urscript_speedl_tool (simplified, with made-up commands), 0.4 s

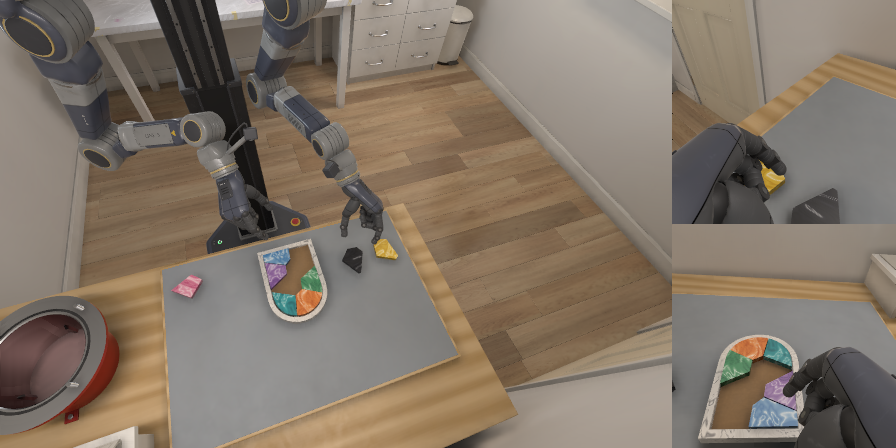R -140 639 407, 52 86 -1, -2 0 -100, 44, tips 15 7 125, 15 87 126, 6 44 74, -10 40 66, -22 39 59. L 85 682 397, -14 83 -54, -97 0 24, 39, tips 15 -9 125, 15 -84 126, 6 -44 74, -10 -40 66, -21 -39 60. Base. Camera 763, 3 85 53, 100 -4 0

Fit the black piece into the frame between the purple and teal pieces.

right: speedl(in_tool([0.000, 0.000, 0.000, 0.00, 0.00, 0.00]), a=5)
right: rq_move(139)
right: set_thumb([0.000, 0.000, 0.000])
right: set_index([0.000, 0.000, 0.000])
right: set_middle([0.000, 0.000, 0.000])
right: set_ring([0.000, 0.000, 0.000])
right: set_little([0.000, 0.000, 0.000])
left: speedl(in_tool([-0.001, 0.007, 0.024, -0.02, 0.07, 0.05]), a=5)
left: rq_move(150)
left: set_thumb([0.000, 0.000, 0.000])
left: set_index([0.000, 0.000, 0.000])
left: set_middle([0.000, 0.000, 0.000])
left: set_ring([0.000, 0.000, 0.000])
left: set_little([0.000, 0.000, 0.000])
set_base([0.000, 0.000, 0.000])
